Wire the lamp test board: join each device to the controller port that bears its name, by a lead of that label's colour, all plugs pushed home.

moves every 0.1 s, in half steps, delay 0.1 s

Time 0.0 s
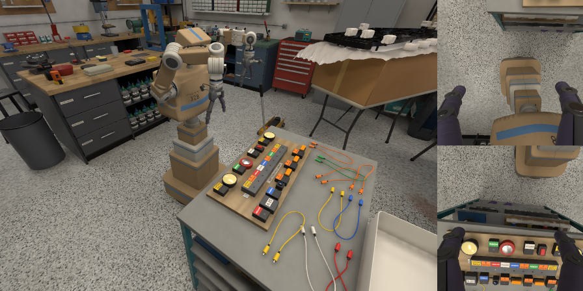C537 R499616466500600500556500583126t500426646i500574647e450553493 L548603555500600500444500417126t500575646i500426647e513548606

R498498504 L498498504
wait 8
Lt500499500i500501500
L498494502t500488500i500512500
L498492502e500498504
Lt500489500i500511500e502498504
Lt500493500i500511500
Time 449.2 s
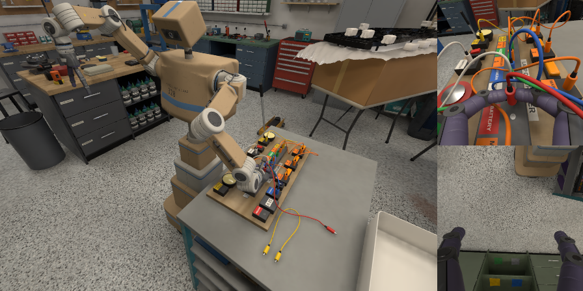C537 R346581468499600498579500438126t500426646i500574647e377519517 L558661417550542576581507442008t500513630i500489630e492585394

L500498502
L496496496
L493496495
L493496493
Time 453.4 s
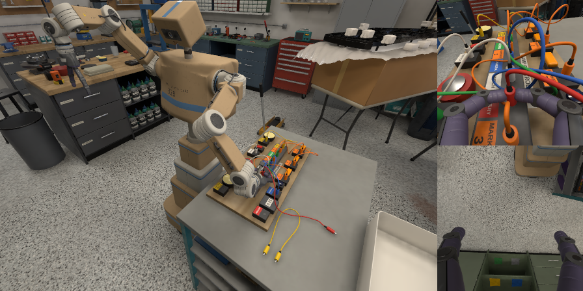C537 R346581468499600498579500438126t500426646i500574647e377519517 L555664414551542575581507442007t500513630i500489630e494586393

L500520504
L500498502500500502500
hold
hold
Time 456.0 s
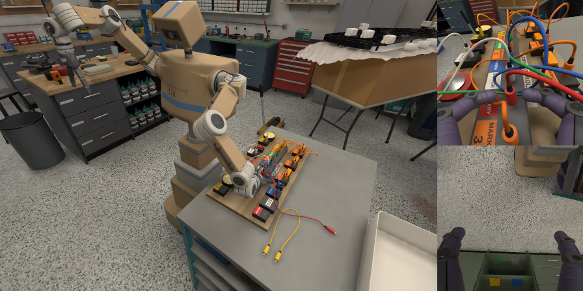C537 R346581468499600498579500438126t500426646i500574647e377519517 L555664414550542575581508442032t500523630i500474631e494586393

L498496500i500501500
L496492496i500502500
L486478483i500503499
L479460468498500500500i500503499
L474436458496500500500
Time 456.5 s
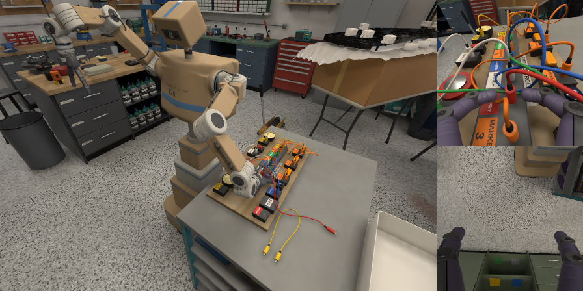C537 R346581468499600498579500438126t500426646i500574647e377519517 L553662411550542575581508442030t500522630i500476631e494582393

L478416458492500499500i500502500
L487398467481500496500
L498388476469498493500
L511388485461496494500
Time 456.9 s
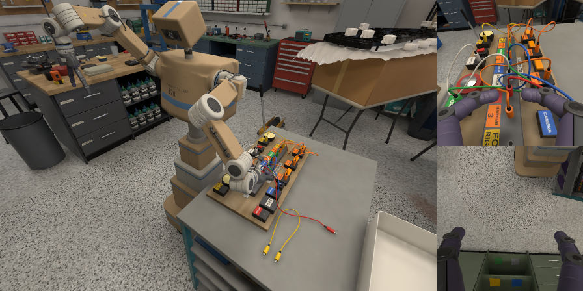C537 R346581468498600498579500438126t500426646i500574647e377519517 L550647403551547572581503441028t500522630i500478630e490570395

L522388482457496494500
L541402470453494495500
L558424456451492495500
L574446442449490497500
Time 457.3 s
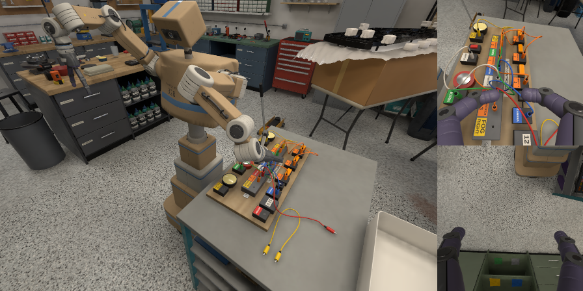C537 R346581468499600498579500438126t500426646i500574647e377519517 L554626398551565556583482446027t500522630i500479630e484551403

L582466433448490499500
L585482431446488502500
L587490431444486502500
L586496433444486506500
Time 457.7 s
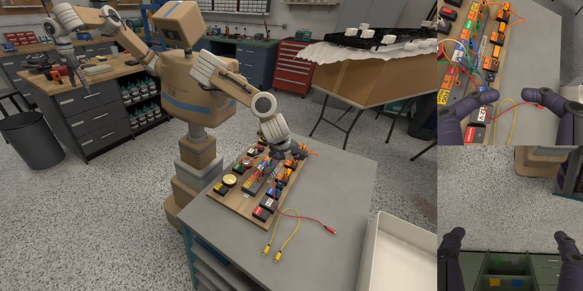C537 R346581468499600498579500438126t500426646i500574647e377519517 L572618382546584530587464466027t500522630i500479630e500539401

L587500431445484510500
L585508431445484512500
L584522433445482514500
L576542440447482515500
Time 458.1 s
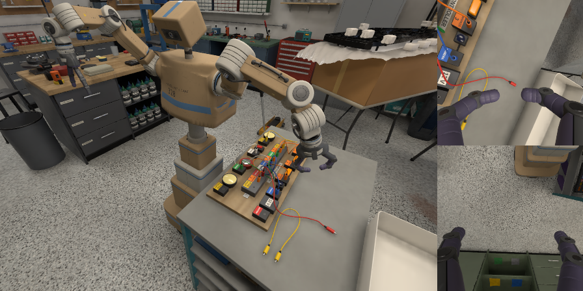C537 R346581468499600498579500438126t500426646i500574647e377519517 L587619369539592505592461488027t500522630i500479630e516535401

L565562449450484519500
L552580458452484521500
L541594468456484521500
L530604477458486522500
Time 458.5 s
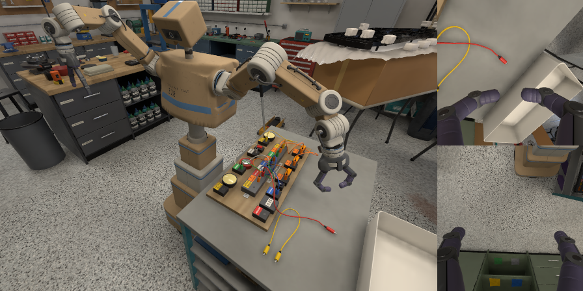C537 R346581468499600498579500438126t500426646i500574647e377520517 L601631357528593477596474512027t500522630i500479630e540539401

L522608484462488522500
L521608486466488522500
L519598486472490519500
L513582489
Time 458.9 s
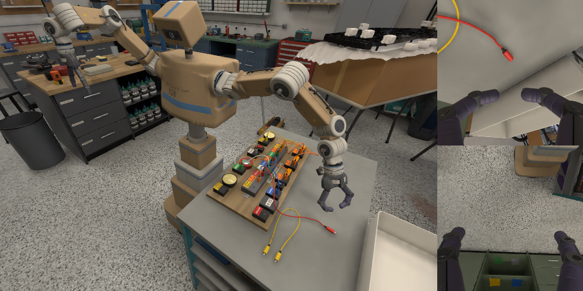C537 R346581468499600498579500438126t500426646i500574647e377520517 L608656351516588454596496527027t500522630i500479630e563557404

L509558493492498503500
L504526498
hold
hold
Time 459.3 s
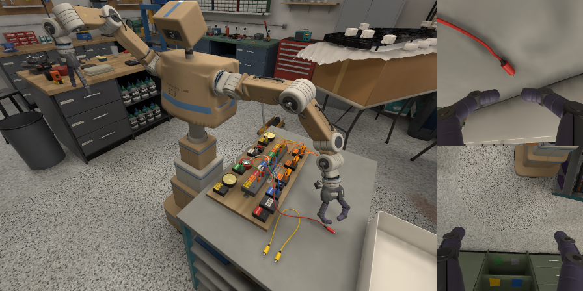C537 R346581468499600498579500438126t500426646i500574647e376520516 L609666350515586450596500528027t500522630i500479630e567565405

hold
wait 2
L498496502
hold
hold
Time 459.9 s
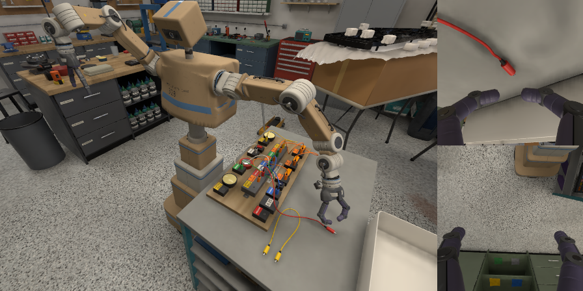C537 R346581468499600498579500438126t500426646i500574647e377520517 L609666349515585450596500528027t500522630i500479630e567565405

L498500502
L496518500
L496536498
L496544498
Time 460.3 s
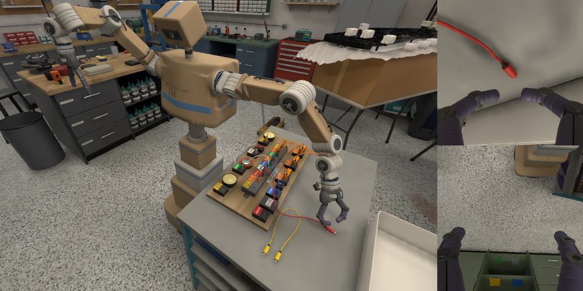C537 R346581468499600498579500438126t500426646i500574647e377520517 L609669349515585450596500528027t500522630i500479630e568566405

L498542500
L498534502
L498526504e522530520
L498512502
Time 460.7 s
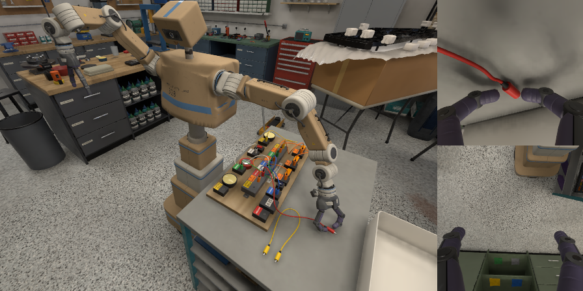C537 R346581468499600498579500438126t500426646i500574647e376520517 L609679349515585450596500528027t500522630i500479630e573575409

L498502502
hold
Lt500500501i500499501
Lt500496501i500504501
hold
